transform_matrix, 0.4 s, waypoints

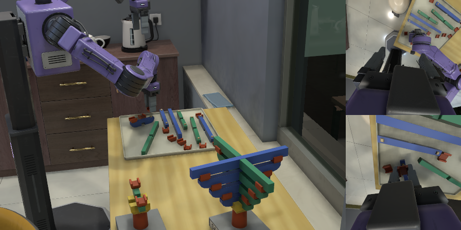R 414 -134 72, -1 0 -100, 14 -99 0, 26. L 421 -54 402, 0 0 -100, 0 -100 0, 94. Base. Camera -189 -1789 772, 36 85 -39, 91 -41 -4
right matrix: 0.990 0.142 -0.009 0.414 0.142 -0.990 0.001 -0.134 -0.009 -0.002 -1.000 0.072; gripper: 0.026
left matrix: 1.000 0.002 0.001 0.421 0.002 -1.000 0.000 -0.054 0.001 0.000 -1.000 0.402; gripper: 0.094
base: 0.000 0.000 0.000

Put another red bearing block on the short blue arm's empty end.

right matrix: 0.990 0.144 -0.006 0.414 0.144 -0.990 0.000 -0.133 -0.006 -0.001 -1.000 0.059; gripper: 0.000
left matrix: 1.000 0.002 0.001 0.421 0.002 -1.000 0.000 -0.053 0.001 0.000 -1.000 0.402
base: 0.000 0.000 -0.001
